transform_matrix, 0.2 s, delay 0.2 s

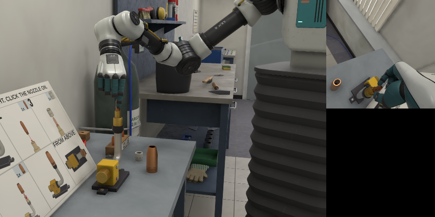R 487 -379 1037, 0 -1 -100, 61 79 0, 7, tips 14 31 125, 16 62 125, 6 43 73, -10 41 66, -21 40 59. Base. Camera 1182 363 1256, -75 -62 -23, -64 77 2
matrix: -0.793 0.609 0.003 0.487 0.609 0.793 -0.005 -0.379 -0.005 -0.003 -1.000 1.037; gripper: 0.007; thumb: 0.014 0.031 0.125; index: 0.016 0.062 0.125; middle: 0.006 0.043 0.073; ring: -0.010 0.041 0.066; little: -0.021 0.040 0.059
base: 0.000 0.000 0.000

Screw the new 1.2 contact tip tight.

matrix: -0.935 0.354 0.001 0.488 0.354 0.935 -0.002 -0.379 -0.002 -0.001 -1.000 1.037; thumb: 0.015 0.031 0.125; middle: 0.006 0.043 0.074; ring: -0.010 0.041 0.065; little: -0.021 0.039 0.060
